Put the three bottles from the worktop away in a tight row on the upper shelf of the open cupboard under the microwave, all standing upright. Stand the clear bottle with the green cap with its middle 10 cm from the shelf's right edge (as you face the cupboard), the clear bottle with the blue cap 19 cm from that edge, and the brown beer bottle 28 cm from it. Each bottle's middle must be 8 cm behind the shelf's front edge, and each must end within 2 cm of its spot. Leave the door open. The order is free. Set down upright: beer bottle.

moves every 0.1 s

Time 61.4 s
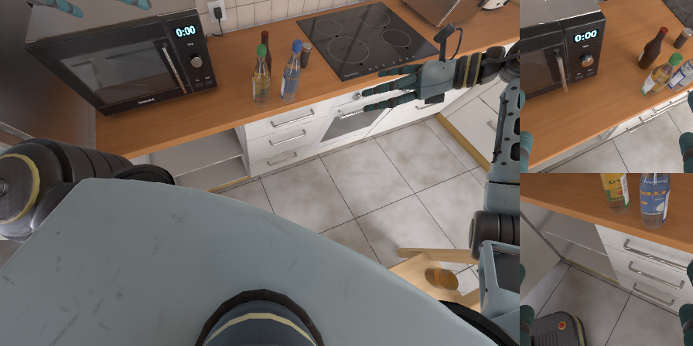C567 R576581343432563539562521575112t519434631i519566631m481566631r481434631e607577252 L439535345518567573598487488112t519566631i519434631m481434631r481566631e381548273 E524567

R500499499 L500499498
E507489
E523465
E543434
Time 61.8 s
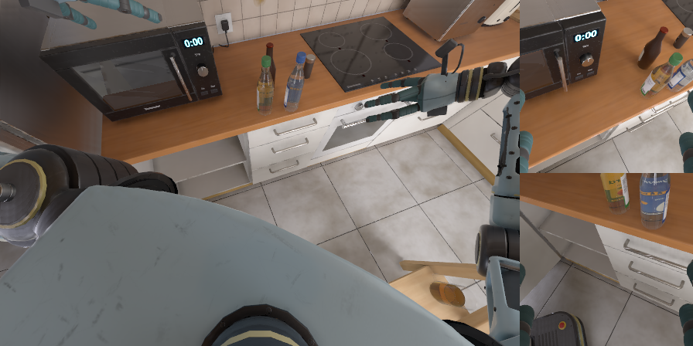C563 R581582338434563542566521572112t519434631i519566631m481566631r481434631e607578246 L444536346521567572598487484112t519566631i519434631m481434631r481566631e382549277 E527564

E557413
R500500498 E557413
E542436
hold
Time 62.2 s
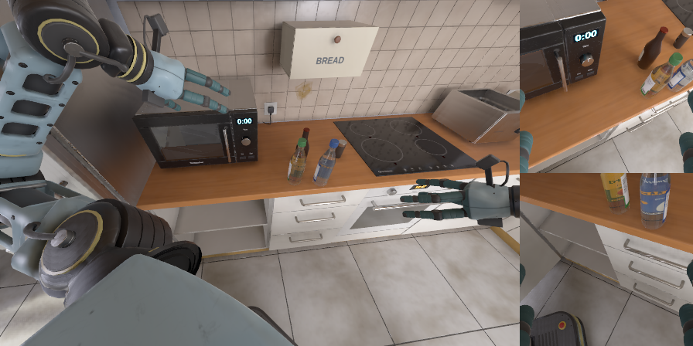C544 R600588314445563555580521557112t519434631i519566631m481566631r481434631e607584218 L468541350536567566592487463112t519566631i519434631m481434631r481566631e394555296 E539545

hold
hold
hold
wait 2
L507501504502502500500t500497500i500504500m500504500r500496500
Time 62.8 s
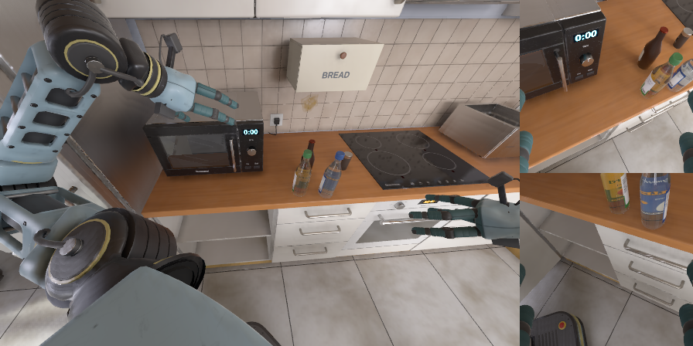C543 R602588311446563556581521555112t519434631i519566631m481566631r481434631e606584215 L471542351537567565591487461112t519566631i519434631m481434631r481566631e395555298 E540543

L515502511503505499500t500488500i500512500m500512500r500488500
L527503520505510498500t500488500i500512500m500512500r500488500
L536505526507513498500t500489500i500511500m500511500r500489500
L543507529510515497500t500497501i500505501m500505501r500495501
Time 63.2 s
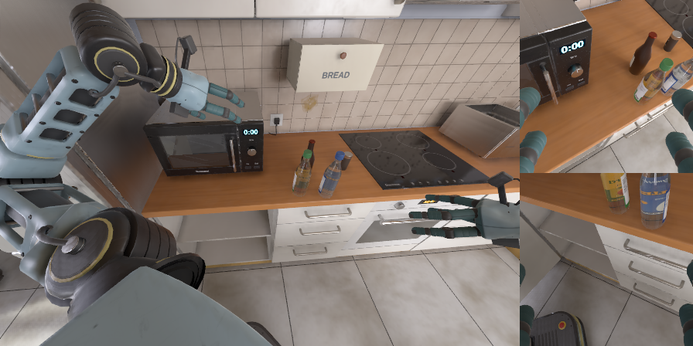C543 R602588312446563556581521555112t519434631i519566631m481566631r481434631e606584215 L478543357544563564587487453091t519553631i519446631m481446631r481554631e396554301 E540543

L545509529511516496500t500489501i500518501m500518501r500482501
L545511525511516495500t500497500i500504500m500504500r500496500
R500499498 L543512522511515494500t500489500i500517500m500517500r500483500
L540514516512513494500t500503499i500494499m500494499r500506499
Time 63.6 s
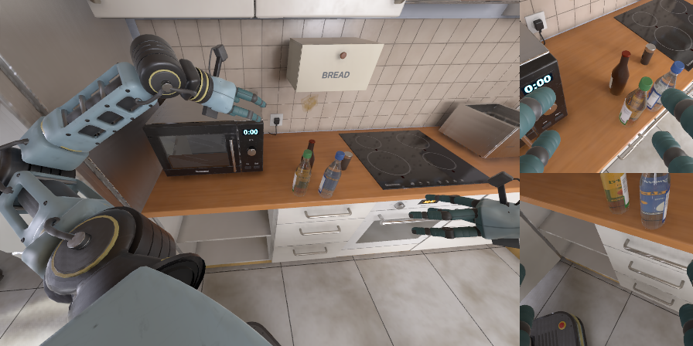C543 R602588311446563556581521555112t519434631i519566631m481566631r481434631e606584215 L493546366557554562577490437073t519546632i519457632m481457632r481543632e399552306 E540543

L537516513512512493500t500504499
L535518509512512493500
L535520508511512493500
L535522508510512493500
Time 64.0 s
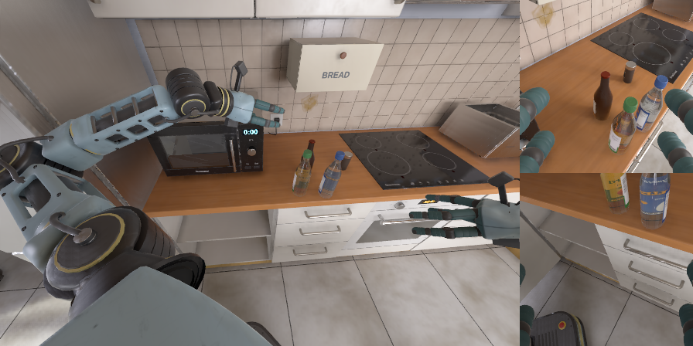C543 R602588311446563556581521555112t519434631i519566631m481566631r481434631e606584215 L506552370569541559567494426083t519550631i519451632m481451632r481549632e401551309 E540543

L534523509509512493500
L534525510509512493500
L534525511508513493500
L533526510508513494500
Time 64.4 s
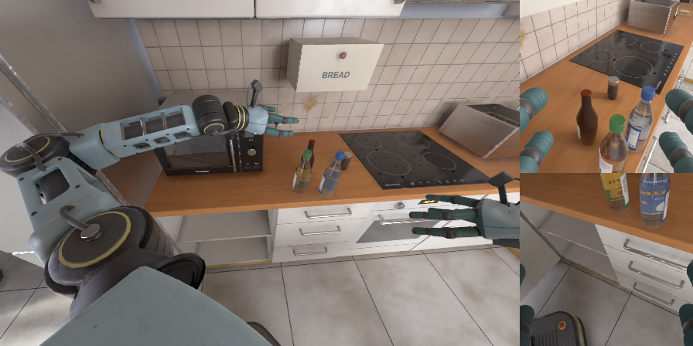C543 R602588311446563556581521555112t519434631i519566631m481566631r481434631e606584215 L517559373579531553557497418084t519550631i519450631m481450631r481550631e404552314 E540543

L531524510507512494500
L525520508506510495500
L519515506504507496500
L510509503502504498500
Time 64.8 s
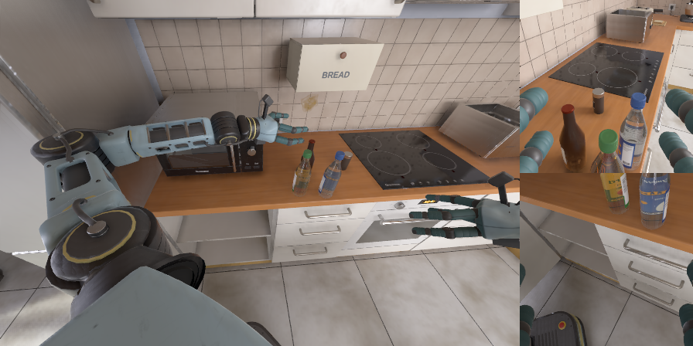C543 R602588311446563556581521555112t519434631i519566631m481566631r481434631e606584215 L527567377587522544545500411084t519550631i519450631m481450631r481550631e410553320 E540543

hold
hold
hold
hold
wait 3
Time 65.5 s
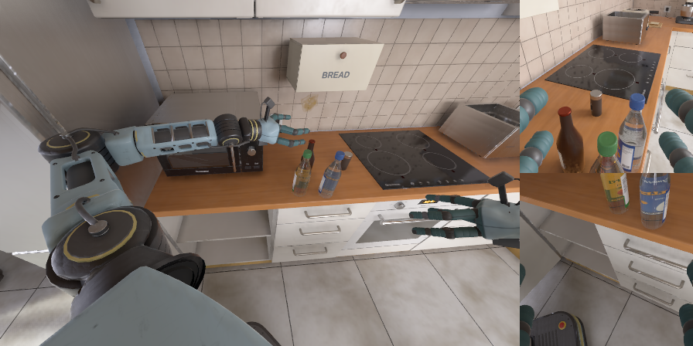C543 R602588311446563556581521555112t519434631i519566631m481566631r481434631e606584215 L529568378588521542543500410084t519550631i519450631m481450631r481550631e411553321 E540543

L500498497
hold
hold
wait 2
R500501499 L500500498
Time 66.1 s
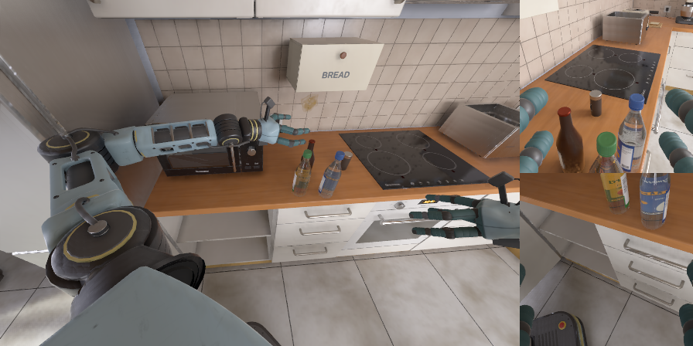C543 R602588311446563556581521555112t519434631i519566631m481566631r481434631e606584215 L529568377588521542543500410084t519550631i519450631m481450631r481550631e411553321 E540543

R500504499e500504501 L500504498e501505501
R500509498e500510501 L500509498e501511501
R500515498e500516501 L500516499e501517501
R500521499e500522501 L500521499e501522501
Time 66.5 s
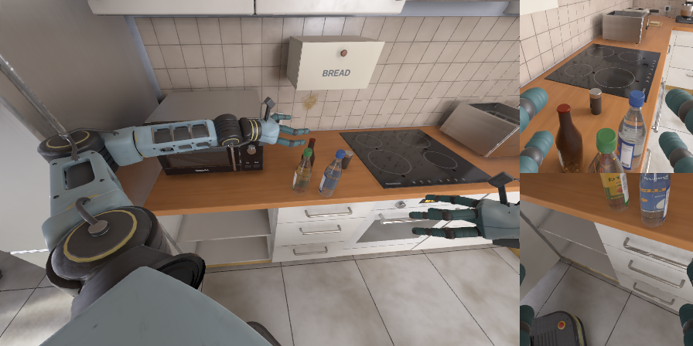C543 R602588311446563556581521555112t519434631i519566631m481566631r481434631e606584215 L529568377588521542543500410084t519550631i519450631m481450631r481550631e411553321 E540543

R499527499e499526501 L500527499e501526501
R499532499e499529500 L500531498e501528501
R499532498e499529500 L500531498e501528501
R500529498e499528500 L500529498e501527501
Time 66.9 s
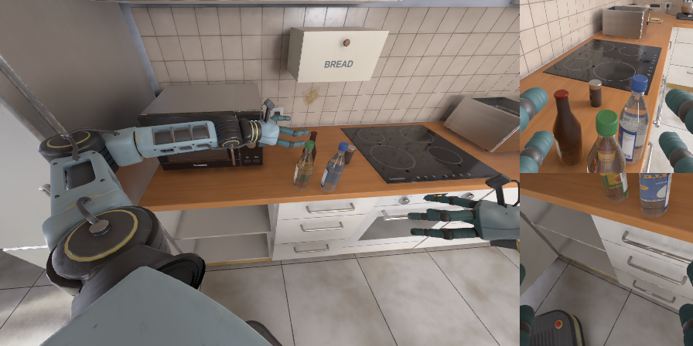C543 R602589311446563556581521555112t519434631i519566631m481566631r481434631e606586215 L529569377588521542543500410084t519550631i519450631m481450631r481550631e411554321 E540543

R500527498e500526501 L500527498e501527501
R500526499e500526501 L500526499e501527501
R500527499e500527501 L500527499e501527501
R500526499e500526502 L500526499e501527501
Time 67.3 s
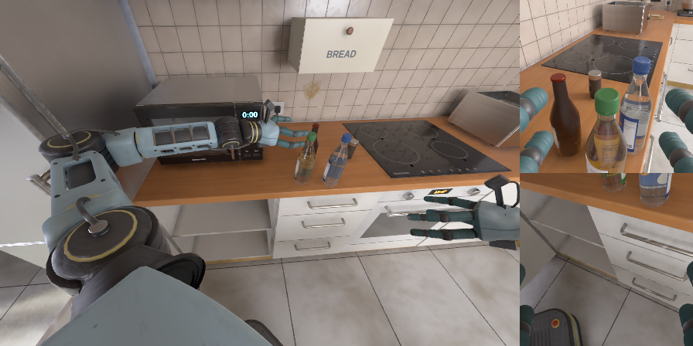C543 R602590311446563556581521555112t519434631i519566631m481566631r481434631e606586215 L529569377588521542543500410084t519550631i519450631m481450631r481550631e411554321 E540543

R500526499e500527501 L500526498e501527501
R500525499e500526501 L500524498e501527501
R500526498e500527501 L500526498e501527501
R500527498e500527501 L500527499e501527501
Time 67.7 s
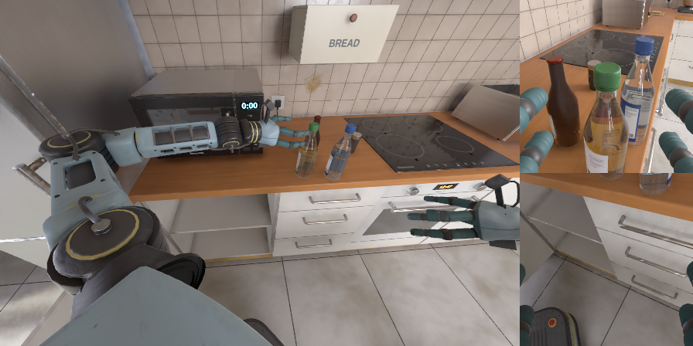C543 R602590311446563556581521555112t519434631i519566631m481566631r481434631e606585215 L529569377588521542543500410084t519550631i519450631m481450631r481550631e411553321 E540543

R499526498e500527501 L500526499e501527501
R499526499e500526501 L500525499e501527501
R500525499e500526501 L500525498e501527501
R500525499e500526501 L500525498e501527501
